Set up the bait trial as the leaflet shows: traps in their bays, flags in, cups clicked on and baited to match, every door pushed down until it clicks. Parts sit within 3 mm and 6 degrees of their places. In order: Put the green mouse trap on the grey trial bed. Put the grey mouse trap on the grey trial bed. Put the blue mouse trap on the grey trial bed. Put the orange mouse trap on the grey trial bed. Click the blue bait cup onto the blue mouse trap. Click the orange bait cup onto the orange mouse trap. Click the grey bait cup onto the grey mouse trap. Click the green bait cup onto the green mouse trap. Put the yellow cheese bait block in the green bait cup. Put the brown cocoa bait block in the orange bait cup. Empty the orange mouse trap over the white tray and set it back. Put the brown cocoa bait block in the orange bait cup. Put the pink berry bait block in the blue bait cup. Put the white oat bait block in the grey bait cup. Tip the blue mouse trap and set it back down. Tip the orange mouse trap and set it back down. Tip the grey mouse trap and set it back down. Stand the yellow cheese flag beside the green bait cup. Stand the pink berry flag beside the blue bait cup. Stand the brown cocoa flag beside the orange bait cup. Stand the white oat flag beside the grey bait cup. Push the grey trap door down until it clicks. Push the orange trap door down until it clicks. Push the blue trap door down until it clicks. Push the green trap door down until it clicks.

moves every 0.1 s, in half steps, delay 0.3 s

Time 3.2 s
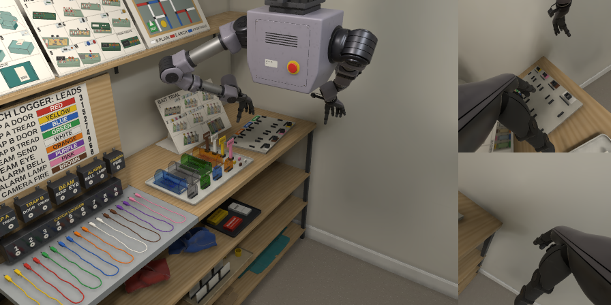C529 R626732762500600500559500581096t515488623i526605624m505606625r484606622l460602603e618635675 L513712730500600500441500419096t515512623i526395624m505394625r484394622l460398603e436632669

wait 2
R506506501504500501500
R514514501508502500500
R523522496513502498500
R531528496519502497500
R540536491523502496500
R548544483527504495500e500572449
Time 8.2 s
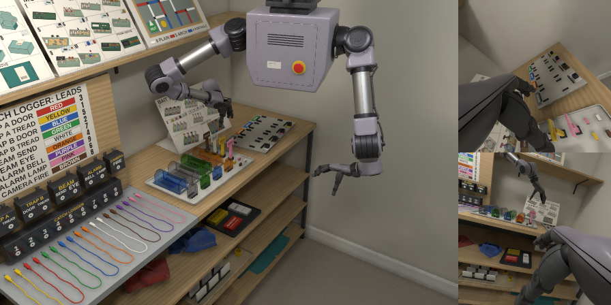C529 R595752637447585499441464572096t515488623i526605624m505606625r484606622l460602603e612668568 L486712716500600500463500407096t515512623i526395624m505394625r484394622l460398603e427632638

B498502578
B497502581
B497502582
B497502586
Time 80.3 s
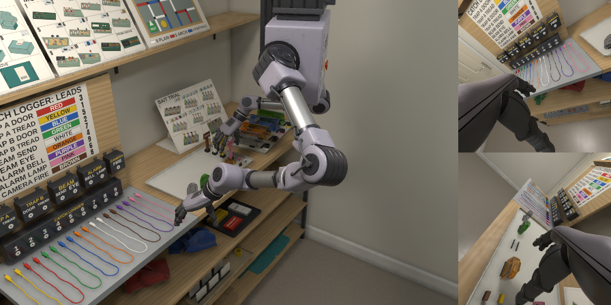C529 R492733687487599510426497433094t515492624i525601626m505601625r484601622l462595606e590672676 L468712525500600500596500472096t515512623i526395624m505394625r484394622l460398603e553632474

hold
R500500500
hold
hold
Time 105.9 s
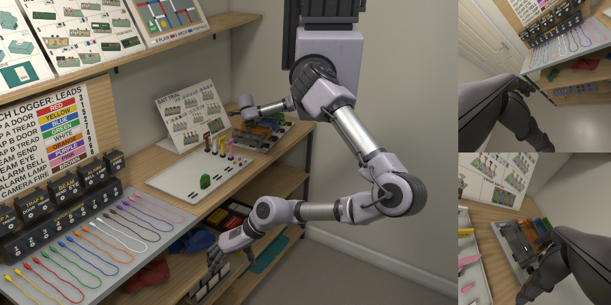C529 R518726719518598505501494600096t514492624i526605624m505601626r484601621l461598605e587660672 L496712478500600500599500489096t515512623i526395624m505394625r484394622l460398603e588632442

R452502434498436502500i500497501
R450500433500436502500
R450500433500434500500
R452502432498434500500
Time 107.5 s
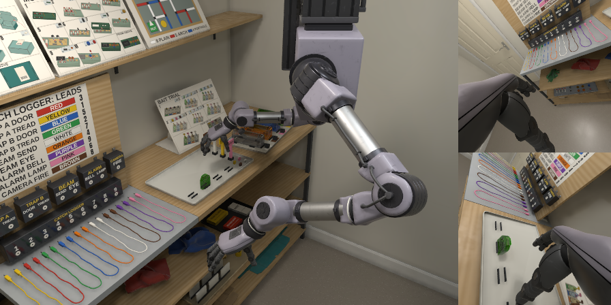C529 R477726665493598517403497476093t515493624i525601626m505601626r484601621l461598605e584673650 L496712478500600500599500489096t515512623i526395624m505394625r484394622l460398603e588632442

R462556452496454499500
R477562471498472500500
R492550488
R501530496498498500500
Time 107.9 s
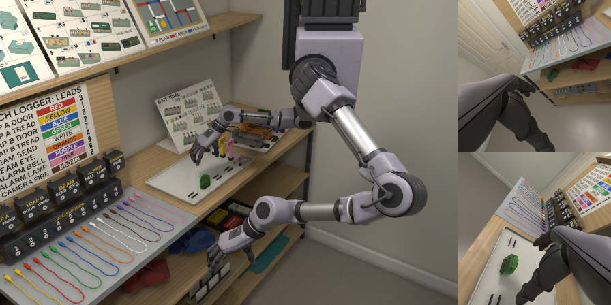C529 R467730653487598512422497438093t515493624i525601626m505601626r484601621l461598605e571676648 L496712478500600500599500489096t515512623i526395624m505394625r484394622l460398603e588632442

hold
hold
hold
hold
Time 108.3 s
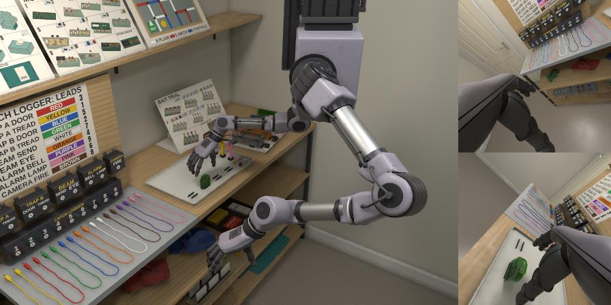C529 R465739650486599510427497431093t515493624i525601626m505601626r484601621l461598605e564678644 L496712478500600500599500489096t515512623i526395624m505394625r484394622l460398603e588632442

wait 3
R500522502t500501500m500499500r500497500l500499501
R498544502500498500500t500504500i500496500m500496500r501494500l501496502
R498558500t500507500i499493500m500492500r501491500l501494503
R498556500t500510500i499490500m500490500r501490500l502492503
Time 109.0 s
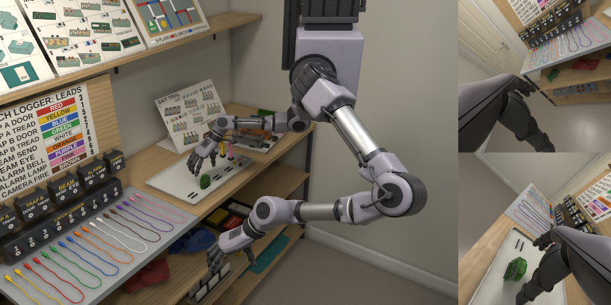C529 R465740651486599510427497432093t515493625i525601626m505601626r484601621l461598605e564678644 L496712478500600500599500489096t515512623i526395624m505394625r484394622l460398603e588632442

R502546498t500510500i499491500m500489500r501489500l502491502
R500530500t500510500i499491500m500489500r501489500l502491501
R500516500t500510500i499491500m500489500r501489500l502491500
R500506500t500510500i499491500m500489500r501489500l502491500
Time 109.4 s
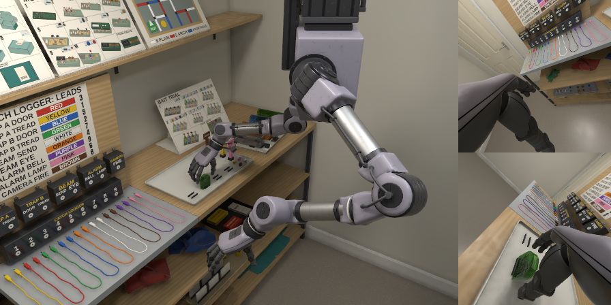C529 R465751650486599509428496431072t515503625i524590626m505590626r485589621l463589609e560678642 L496712478500600500599500489096t515512623i526395624m505394625r484394622l460398603e588632442

Rt500509500i499491500m500489500r501490500
Rt500509499i499490499m500494499r500495500l501494500
Rt500497499i500500499m500495499r500496500l501495500
Rt501507499i500495499m500499499
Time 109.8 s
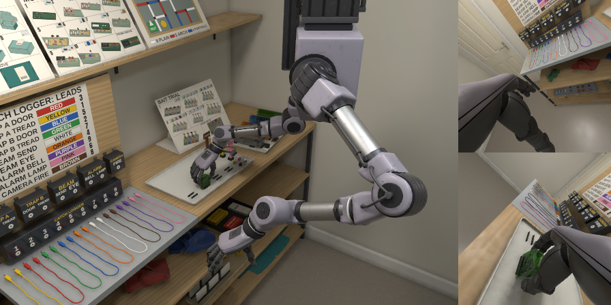C529 R465753650486599509428496431051t515513625i524581626m505578626r487577621l465578609e559678641 L496712478500600500599500489096t515512623i526395624m505394625r484394622l460398603e588632442

R500496500t502518497i499491498m500497499
R500474502t502527495i499486498m500496499
R501448504500502500500t502524495i499485498
R507420516500510500500t503523495i498480497m500495499r500498500l501497500
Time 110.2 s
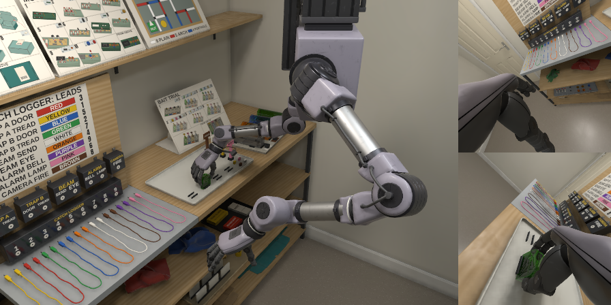C529 R465753650486599509428496431045t515515624i523579625m505572625r487572621l467573609e559678641 L496712478500600500599500489096t515512623i526395624m505394625r484394622l460398603e588632442

R513408527500522500500i498478496m500496499r500497500
R521414551500540498500i498477496l501497500
R529432571499554496500m500498500
R534458580499560496500
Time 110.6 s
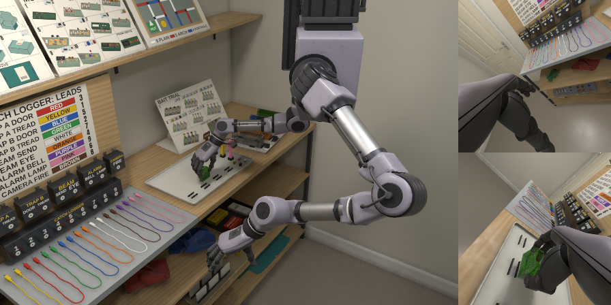C529 R466741652487599510425497434040t513520624i524582626m505568624r487571621l467571609e564678644 L496712478500600500599500489096t515512623i526395624m505394625r484394622l460398603e588632442

R535474584500564498500
R535482582500564498500
R535484584500564498500
R534484586501564496500t505522495
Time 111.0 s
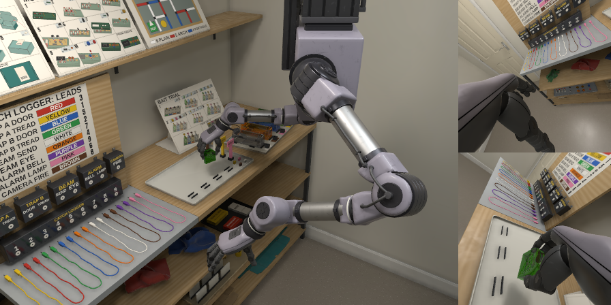C529 R472729667494599513406499467039t513519624i524581626m505565623r487569621l467569609e575674653 L496712478500600500599500489096t515512623i526395624m505394625r484394622l460398603e587632442

R537484584501564496500
R536482586501564496500
R536484588501566496500
R534484586501566496500
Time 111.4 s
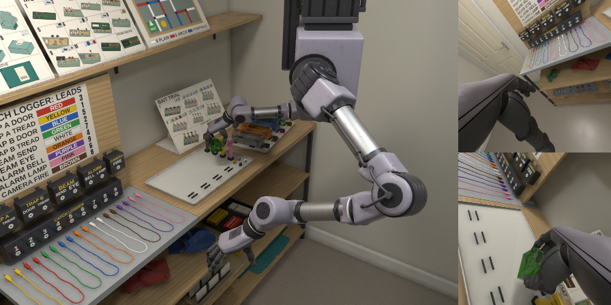C529 R481724686503599514402501518039t514519624i524581626m505565623r487569621l467569609e583668662 L496712478500600500599500489096t515512623i526395624m505394625r484394622l460398603e588632442

R536482586501566496500
R538482587501564496500
R536484586501564494500
R536484588501566494500
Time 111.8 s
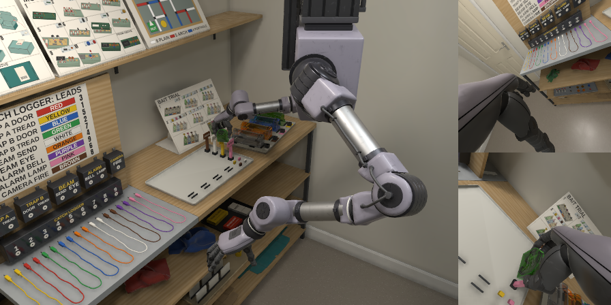C529 R487721701510599510417503556039t514519624i524581626m505565623r487569621l467569609e584664669 L496712478500600500599500489096t515512623i526395624m505394625r484394622l460398603e588632442

R536482590501566494500
R540484591499566496500
R537494584499562496500
R534524578501558496500
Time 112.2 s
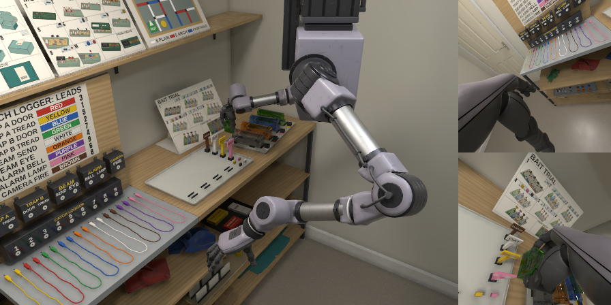C529 R495718719516599504450505587039t514519624i524581626m505565623r487569621l467569609e581658677 L496712478500600500599500489096t515512623i526395624m505394625r484394622l460398603e588632442

R525554560501546496500
R516566532501526496500
R508556514500512498500
R504532501
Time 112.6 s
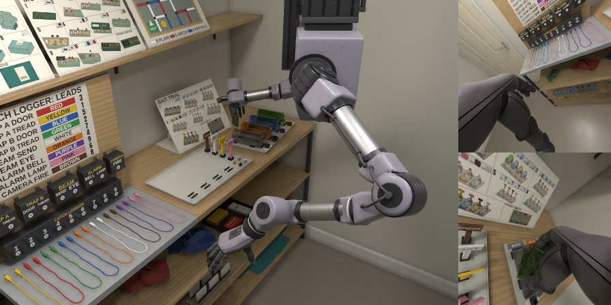C529 R502719735518598496490506599039t514519624i524581626m505565623r487569621l467569609e573655682 L496712478500600500599500489096t515512623i526395624m505394625r484394622l460398603e588632442

hold
R500502500
hold
B501499499
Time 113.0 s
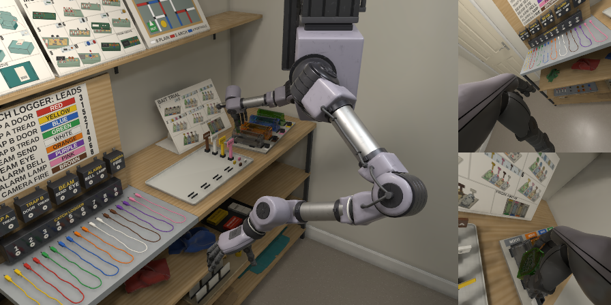C529 R504728738519598494499507600039t514519624i524581626m505565623r487569621l467569609e566661677 L496712478500600500599500489096t515512623i526395624m505394625r484394622l460398603e588632442

B505497494
B513494484
B524490471
B534485459
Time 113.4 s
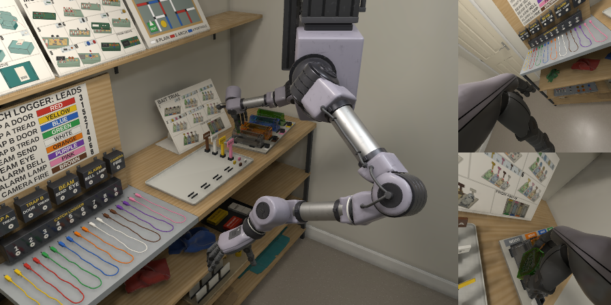C529 R504729738519598494499506600039t514519624i524581626m505565623r487569621l467569609e566661677 L496712478500600500599500489096t515512623i526395624m505394625r484394622l460398603e587632442

B542480449
B549477441
Rt505522495 B555474433
B560471426
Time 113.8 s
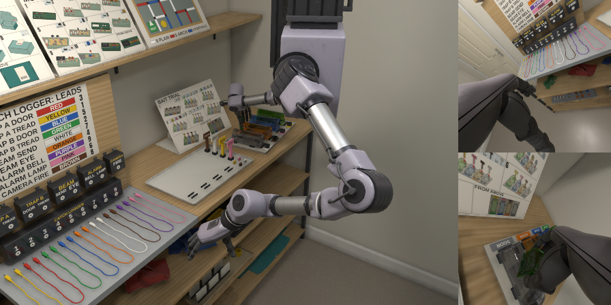C529 R510729749518598492508506599039t514519624i524581626m505565623r487569621l467569609e566661681 L478712491500600500598500480096t515512623i526395624m505394625r484394622l460398603e570632446

B562469424
R502500502500500498500 B563468423
B564467421
R500498502 B562469423
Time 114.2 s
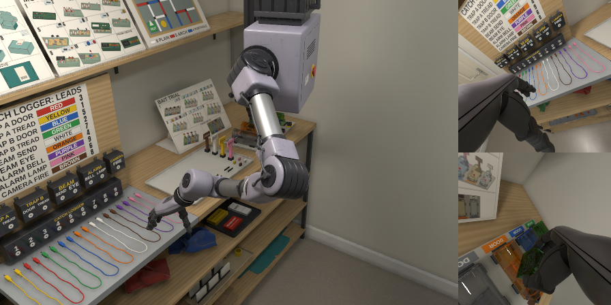C529 R526728771516598489527506596039t516519624i524581626m505565623r487569621l467569609e568661693 L444712524500600500592500461096t515512623i526395624m505394625r484394622l460398603e527632461

B558471427
B552474435
B547477443
B539482453
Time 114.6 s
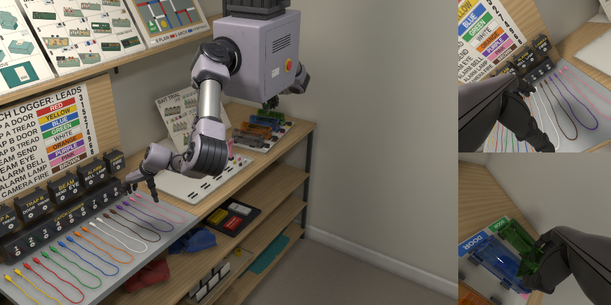C529 R552728794513598485550506586039t516519624i524581626m505565623r487569621l467569609e573661709 L411712575500600500580500440096t515512623i526395624m505394625r484394622l460398603e472632497

B531487463
B521491474
B511495487
hold
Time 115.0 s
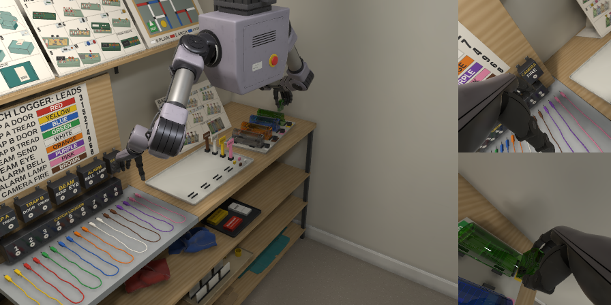C529 R568728804511598484561506579039t516519624i524581626m505565623r487569621l467569609e578661716 L400712605500600500571500430096t515512623i526395624m505394625r484394622l460398603e451632517

hold
hold
hold
Rt502522495
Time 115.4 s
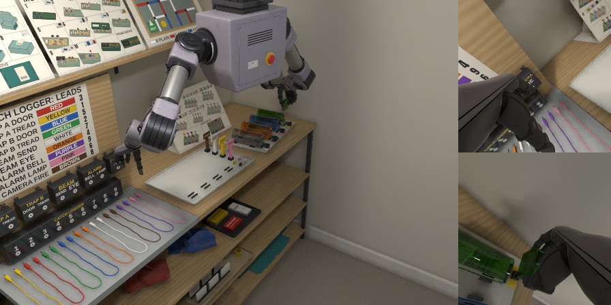C529 R572728805511598483564506577039t516519624i524581626m505565623r487569621l467569609e579661719 L397712612500600500569500427096t515512623i526395624m505394625r484394622l460398603e444632526

hold
hold
hold
R497518495
R494540491500502500500
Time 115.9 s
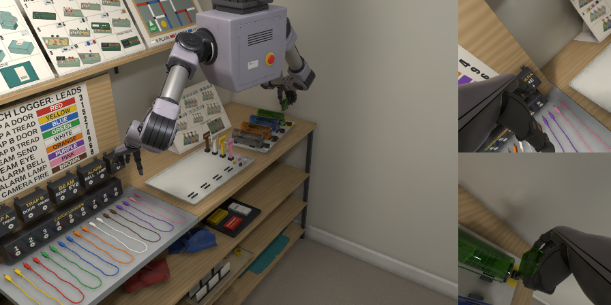C529 R572728805511598483564506577039t515519624i524581626m505565623r487569621l467569609e579661718 L397712612500600500569500427096t515512623i526395624m505394625r484394622l460398603e444632525

R494558491
R496564497
R498556502
R496542501
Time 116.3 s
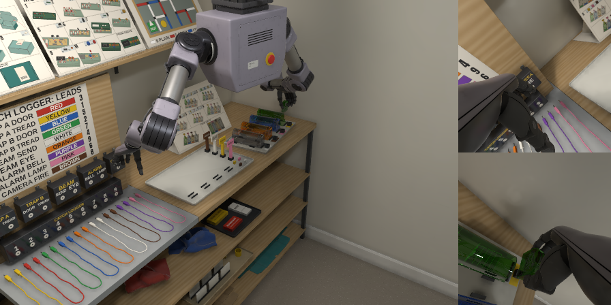C529 R571732805511598483564506576039t514519624i524581626m505565623r487569621l467569609e577663718 L397712612500600500569500427096t515512623i526395624m505394625r484394622l460398603e444632526

R498528502
R500522500500500500500
R502512502
R503504505
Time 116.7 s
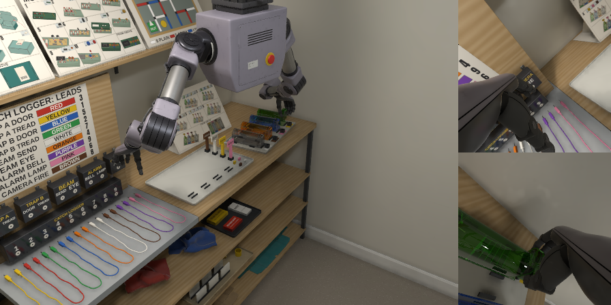C529 R571743804511598483565507576039t514519624i524581626m505565623r487569621l467569609e568666718 L397712612500600500569500427096t515512623i526395624m505394625r484394622l460398603e444632526

R505500507
R505500507
R501502504
R500504502t505523495
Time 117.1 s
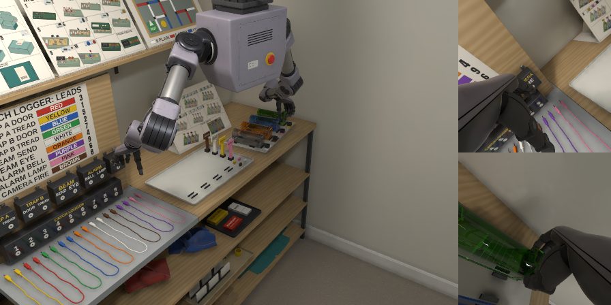C529 R571746805510598483564507576039t514519624i524581626m505565623r487569621l467569609e565667719 L397712612500600500569500427096t515512623i526395624m505394625r484394622l460398603e444632525

R498506500504500499500
R497506495507500495500
R495508493509500494500
R495508493511500496500
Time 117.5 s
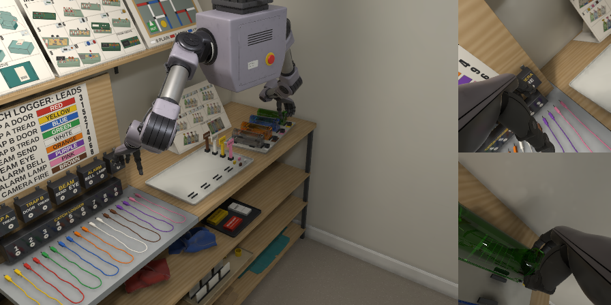C529 R571747805510598483564507576039t514519624i524581626m505565623r487569621l467569609e565667720 L397712612500600500569500427096t515512623i526395624m505394625r484394622l460398603e444632526

R497504495507500497500
R498502498
hold
hold
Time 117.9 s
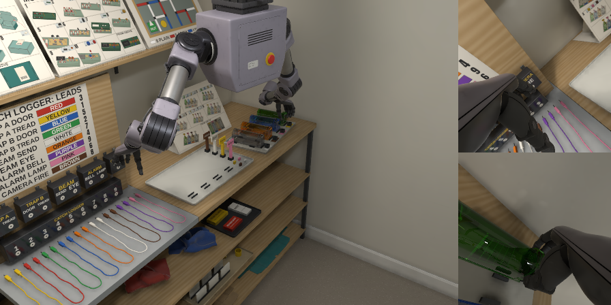C529 R571748805514598488564500576039t514519624i524581626m505565623r487569621l467569609e564668717 L397712612500600500569500427096t515512623i526395624m505394625r484394622l460398603e444632526

R498506500502500498500
R498510500
R496514497502500498500
R498512500
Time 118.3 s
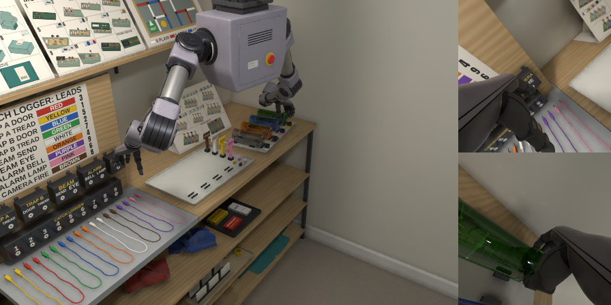C529 R571749804514598490564499576039t515519624i524581626m505565623r487569621l467569609e564669716 L397712612500600500569500427096t515512623i526395624m505394625r484394622l460398603e444632526

R496512497
R497514495
R497514495
R496514497
